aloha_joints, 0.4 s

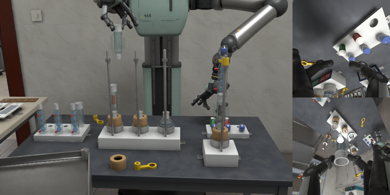R joints 132 45 -106 118 -70 24 30, 503 -141 495, 22 24 -94, -75 67 0, 27, tips 0 -23 144, 23 86 142, 0 22 146, -23 79 144. L joints 83 61 -123 122 -45 -24 5, 390 257 97, 14 -14 -98, 71 70 0, 35, tips 0 27 129, 23 -102 129, 0 -25 130, -23 -102 129. Torso joints 794. Base. Camera 1784 105 611, -95 -10 -31, -10 99 -3
[1.451, 1.071, -2.139, 2.126, -0.790, -0.411, 0.082, 0.28, 0.000, 0.027, 0.129, 0.023, -0.102, 0.129, 0.000, -0.025, 0.130, -0.023, -0.102, 0.129, 2.304, 0.786, -1.852, 2.055, -1.227, 0.416, 0.516, 0.21, 0.000, -0.023, 0.144, 0.023, 0.086, 0.142, 0.000, 0.022, 0.146, -0.023, 0.079, 0.144, 0.794, 0.000, 0.000, 0.000]

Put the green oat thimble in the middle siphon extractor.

[1.410, 1.061, -2.151, 2.085, -0.736, -0.420, 0.046, 0.28, 0.000, 0.027, 0.129, 0.023, -0.102, 0.130, 0.000, -0.025, 0.131, -0.023, -0.101, 0.129, 2.182, 0.620, -1.842, 2.055, -1.163, 0.234, 0.827, 0.10, 0.000, 0.004, 0.132, 0.023, 0.086, 0.142, 0.000, -0.017, 0.125, -0.023, 0.078, 0.145, 0.794, 0.000, 0.000, 0.000]
